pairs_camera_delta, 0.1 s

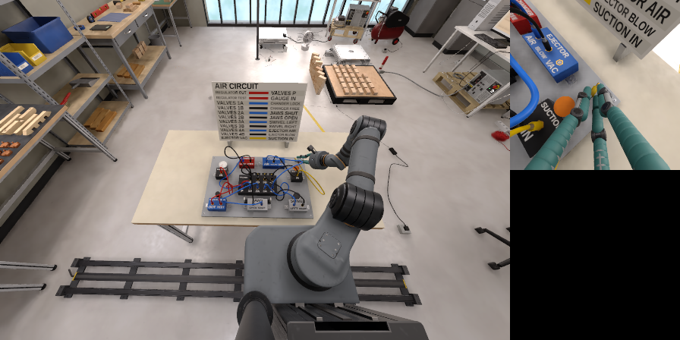R 273 -65 1069, -45 -7 89, 8 -100 -4, 15. Base. Head 0 57. Camera 911, 0 -54 -84

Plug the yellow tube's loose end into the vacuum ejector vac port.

position x=+1 y=-13 z=-16 rotation rx=+0.0 ry=-0.2 rz=+0.0 grip=-15
